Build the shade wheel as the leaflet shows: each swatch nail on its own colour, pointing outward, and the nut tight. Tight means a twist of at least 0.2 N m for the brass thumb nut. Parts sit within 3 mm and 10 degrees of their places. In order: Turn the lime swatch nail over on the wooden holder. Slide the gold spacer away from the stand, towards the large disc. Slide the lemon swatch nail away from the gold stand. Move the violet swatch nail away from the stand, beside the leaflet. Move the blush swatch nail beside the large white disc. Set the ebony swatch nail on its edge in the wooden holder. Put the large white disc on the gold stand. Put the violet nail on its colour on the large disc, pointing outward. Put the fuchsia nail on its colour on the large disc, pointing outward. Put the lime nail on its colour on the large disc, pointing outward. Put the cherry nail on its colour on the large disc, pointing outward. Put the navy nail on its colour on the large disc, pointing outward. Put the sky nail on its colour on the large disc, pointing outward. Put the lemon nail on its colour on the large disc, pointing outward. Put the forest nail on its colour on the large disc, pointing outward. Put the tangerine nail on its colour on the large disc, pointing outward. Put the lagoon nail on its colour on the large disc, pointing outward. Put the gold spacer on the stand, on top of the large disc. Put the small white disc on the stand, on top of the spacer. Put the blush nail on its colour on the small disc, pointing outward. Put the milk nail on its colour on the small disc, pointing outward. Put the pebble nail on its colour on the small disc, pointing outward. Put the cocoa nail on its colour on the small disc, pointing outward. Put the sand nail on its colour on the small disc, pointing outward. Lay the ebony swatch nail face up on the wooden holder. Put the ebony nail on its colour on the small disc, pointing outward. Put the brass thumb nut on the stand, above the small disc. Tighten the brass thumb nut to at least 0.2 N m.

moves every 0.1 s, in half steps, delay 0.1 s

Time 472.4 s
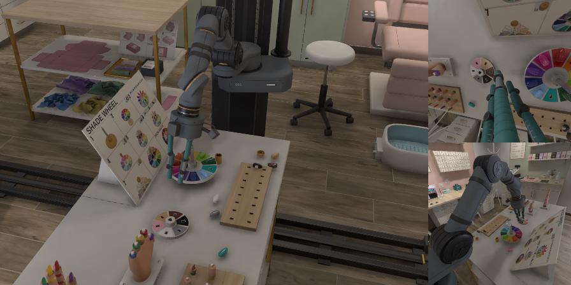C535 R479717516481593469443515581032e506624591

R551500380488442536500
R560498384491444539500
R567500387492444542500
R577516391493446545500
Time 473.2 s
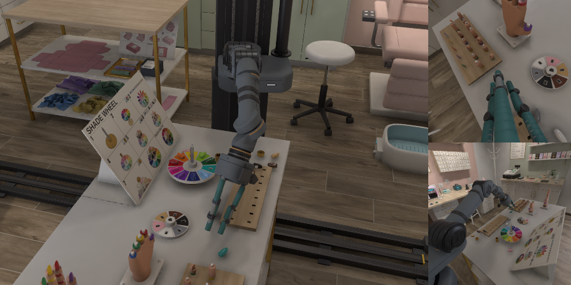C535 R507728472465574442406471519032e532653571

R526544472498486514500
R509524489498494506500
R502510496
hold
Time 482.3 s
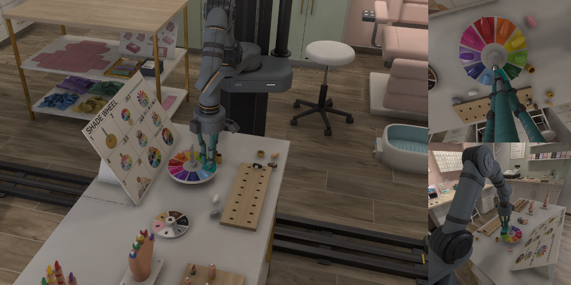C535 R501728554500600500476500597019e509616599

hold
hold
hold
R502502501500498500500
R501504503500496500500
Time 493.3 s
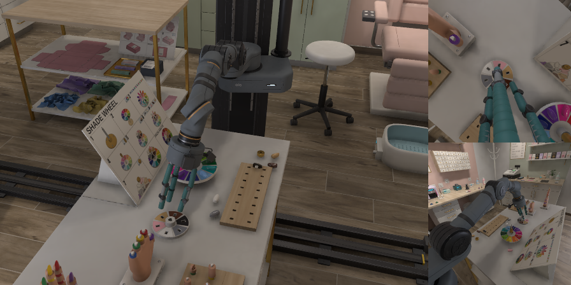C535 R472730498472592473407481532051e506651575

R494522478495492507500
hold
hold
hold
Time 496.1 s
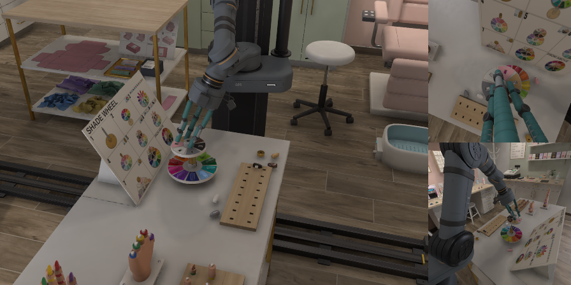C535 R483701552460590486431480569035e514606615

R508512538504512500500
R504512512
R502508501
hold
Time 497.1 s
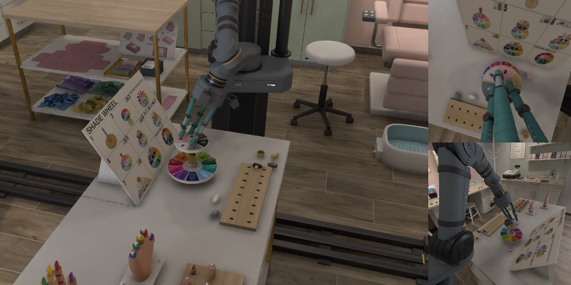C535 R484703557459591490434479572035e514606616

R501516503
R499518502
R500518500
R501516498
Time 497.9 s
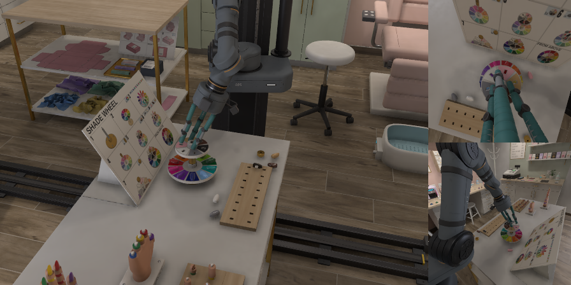C535 R484709558459591489434479572035e514607613

hold
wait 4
R501502498
R501504498
R501510498
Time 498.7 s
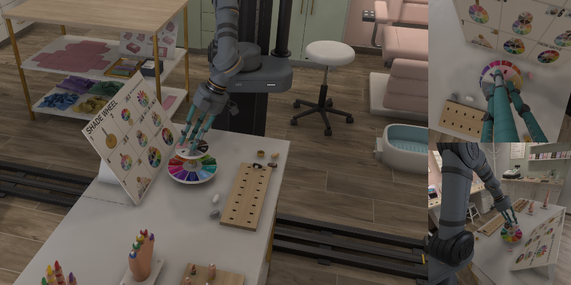C535 R484710558459591489434479572035e514607613

R502514501
R502514501
R503514499
R501512498
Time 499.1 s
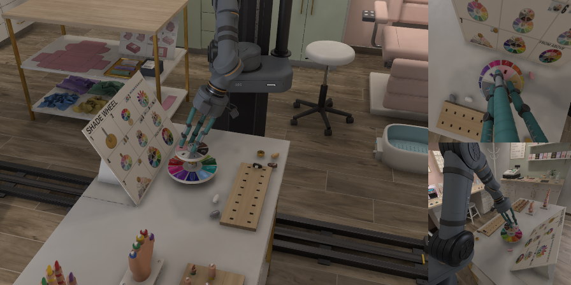C535 R484713558459591489434479572035e514608611

R501510498
hold
hold
hold
R500500500500500500512
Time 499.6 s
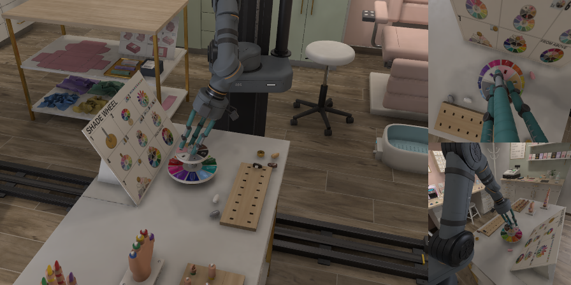C535 R484714558459591489434479572035e514609610

hold
hold
hold
hold
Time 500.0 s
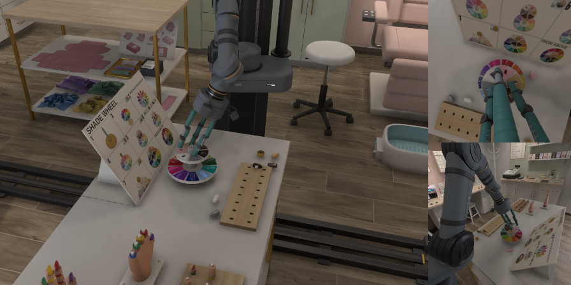C535 R485714558459591489434479572047e514609610

R500500500
R500494500
R500484500
R501470503e494494521
R500458504501500498500e492488529
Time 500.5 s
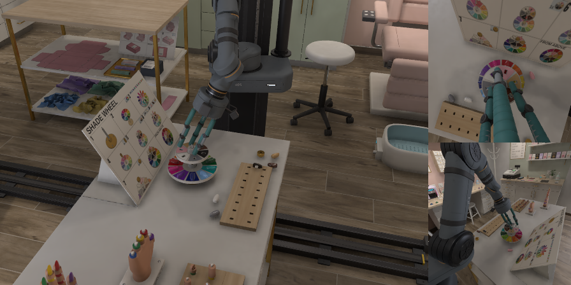C535 R485712558459591489434479572047e514608613

R493458523504498491484
R485466552508494480500
R482494577511492472500
R478536591512490466500
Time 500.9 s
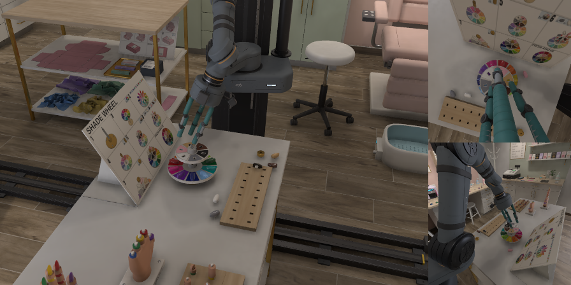C535 R483704565468594491430483569040e508604624

R480572593512488464500
R480590591512488464500
R485594574510492470500
R489594547506496481500
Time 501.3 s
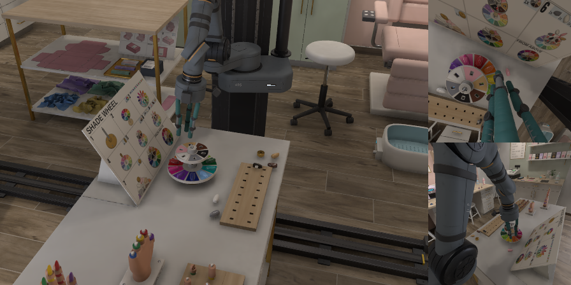C535 R479719584493600498422496562031e495606626

R495580522502498490500
R500556506
R499530502
R499510502
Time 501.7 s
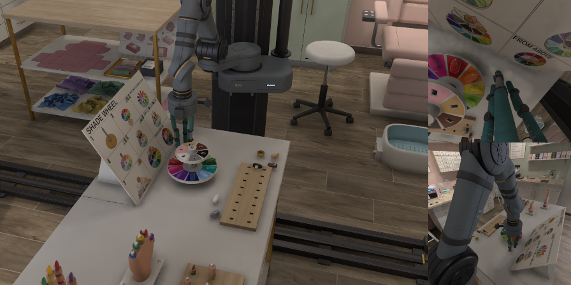C535 R478735589500600500421500561031e489612619

hold
hold
hold
R502510501
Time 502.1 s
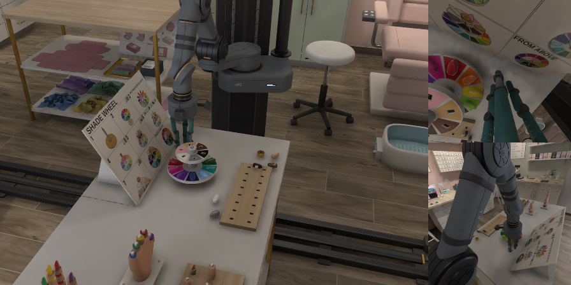C535 R478735589500600500421500561031e489612619

R502520501500502500500
R503524499
R500522500500500500469
R500514500
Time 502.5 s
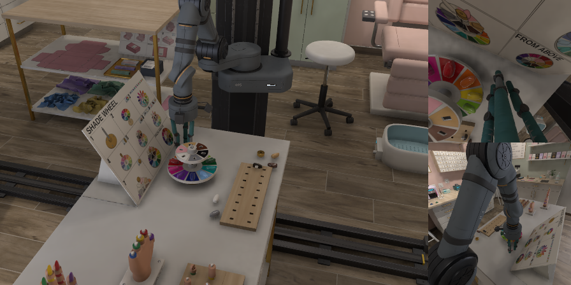C535 R478739589500600500421500562031e488614616

hold
R500500500
hold
hold
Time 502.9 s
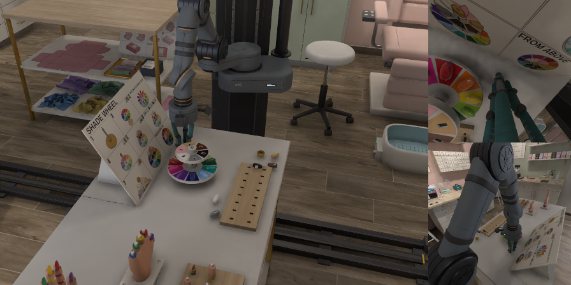C535 R478740589500600500421500562020e488615615

hold
hold
R498482499500502500500
R490458492500506500500
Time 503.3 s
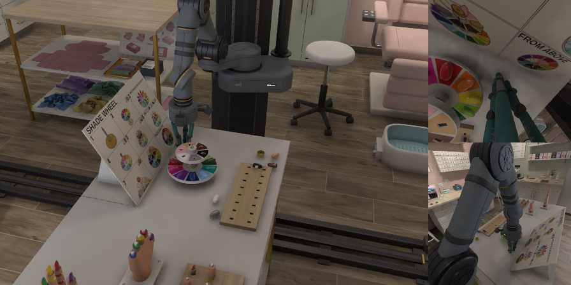C535 R478740589500600500421500562019e488614616

R470426468500522500500
R452404442502542501500
R459394421502556501500
R482400411502560501500
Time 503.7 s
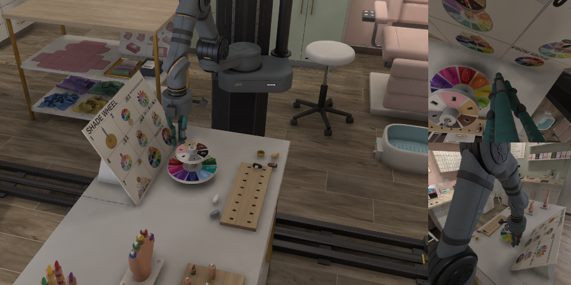C535 R471723580500600500437500577019e489610620

R513434410499558502500
R533474418499550502500
R530502447499532502500
R513514477500514500500
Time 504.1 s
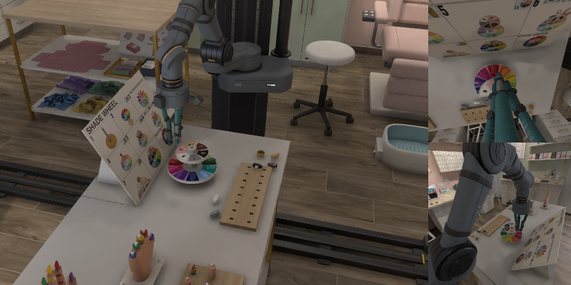C535 R474711563500600500471500596019e494612611

R502512496
R500504500
hold
hold
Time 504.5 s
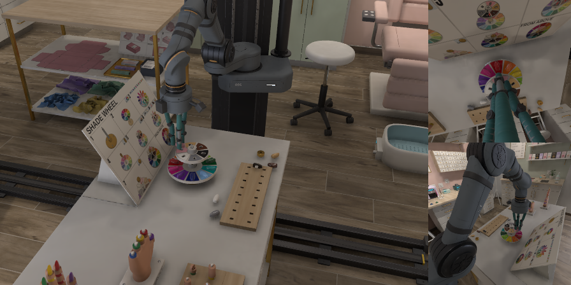C535 R475713561500600500474500597019e494613611

hold
R500504500
R500508500500502500500
R500510500
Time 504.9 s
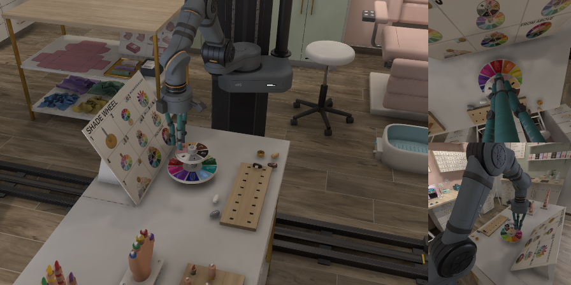C535 R475714561500600500474500597019e494613610

R500510500
R500512500
R502512501
R503516499
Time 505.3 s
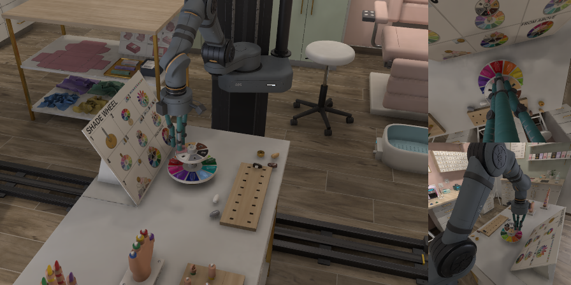C535 R475715562500600500475500597019e494614610

R501512498
hold
hold
R501500498
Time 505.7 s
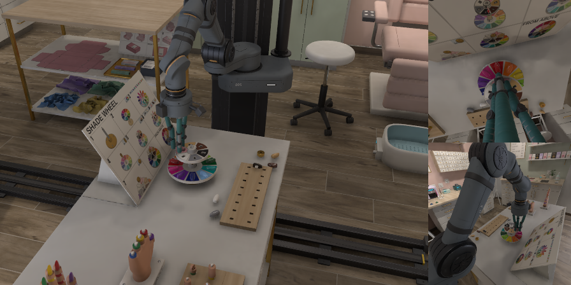C535 R475717561500600500475500597019e493614609

hold
hold
R500502500
R500502500500500500510
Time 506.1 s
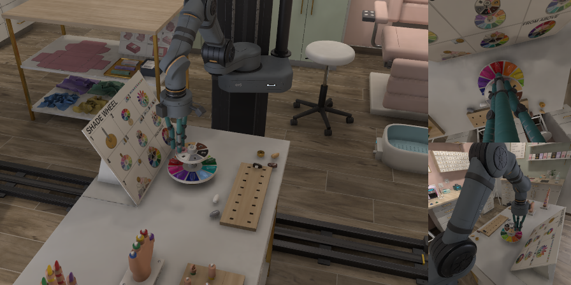C535 R475717561500600500475500597019e493614609

hold
hold
hold
hold
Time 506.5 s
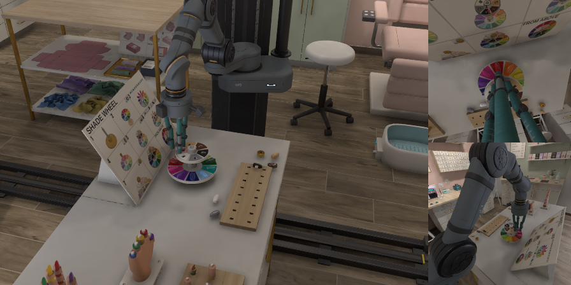C535 R475717561500600500475500597029e493614609

R502492501
R503480499
R507464494500506500500
R511452489500516500503
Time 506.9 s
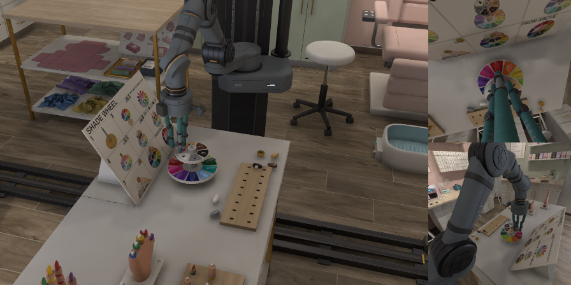C535 R475714561500600500475500597029e495613610

R531458467500544500500
R554472442499576502500
R572496423502598501500
R579520418502606501500
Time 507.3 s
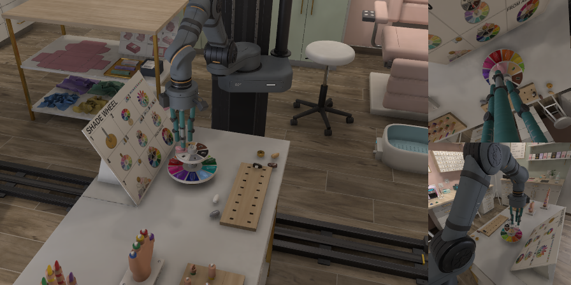C535 R484706552500600500516500599032e502614604

R577552417499610502500
R577582417499610502500
R572598423497602501500
R561602434497586501500
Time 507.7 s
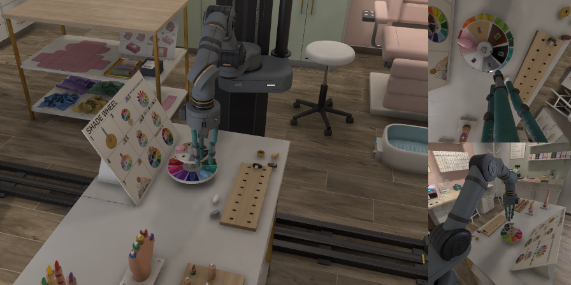C535 R500719535500600501583499556032e513627586

R539584457497556501500
R515558480496526500500
R502530494496508500500
R498510499
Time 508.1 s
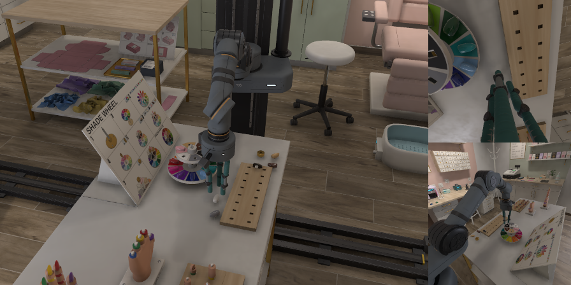C535 R507735527500600501597500524032e516636579

hold
hold
hold
hold
hold
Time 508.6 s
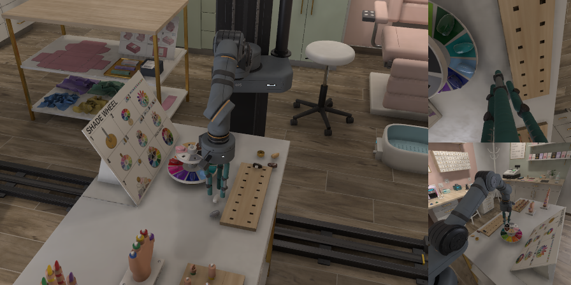C535 R507735527500600500597500524032e516635579

R498502499
hold
hold
hold
R499508502
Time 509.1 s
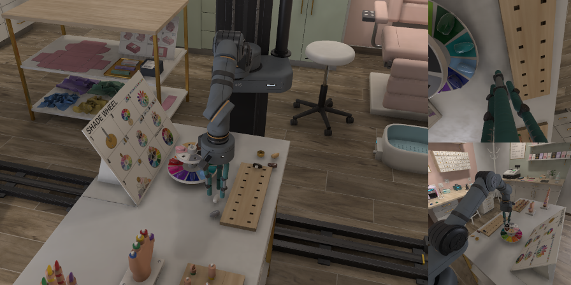C535 R507736527500600500597500524032e516636579

R499516502500502500500
R500522500
R500522500500500500468
R500514500
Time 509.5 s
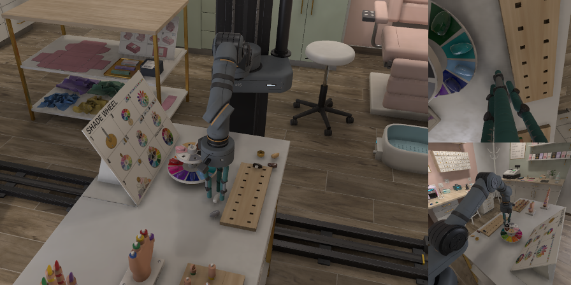C535 R507740527500600500597500523032e516637578

R498506499
hold
R500500500
hold
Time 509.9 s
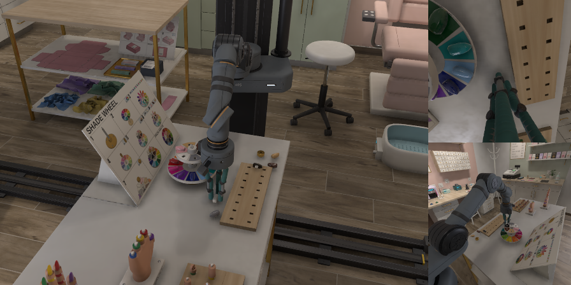C535 R507740527500600500597500523020e516638578

hold
hold
hold
R497482501500494500500
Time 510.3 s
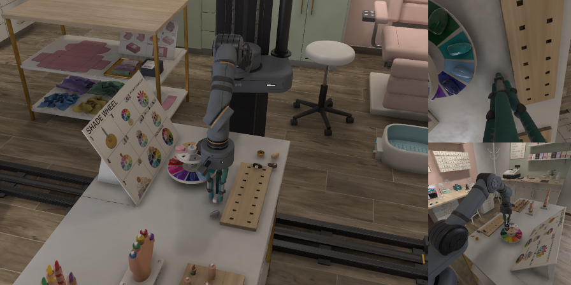C535 R507740527500600500597500523019e516638578

R494460504500484500500
R484430513500460500500
R474408522502436501500
R467396528503414499500
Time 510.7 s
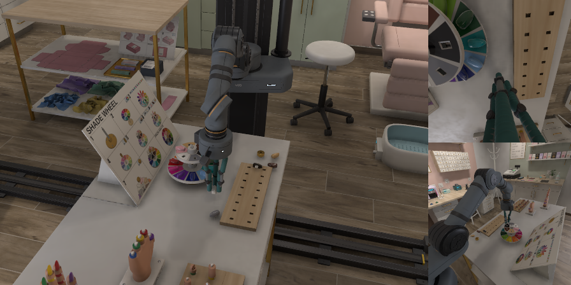C535 R504727530499600499587501550019e514630583

R459400531503396499500
R459424533503388499500e464468541
R456454534503388499500e462480536
R456480534503388499500
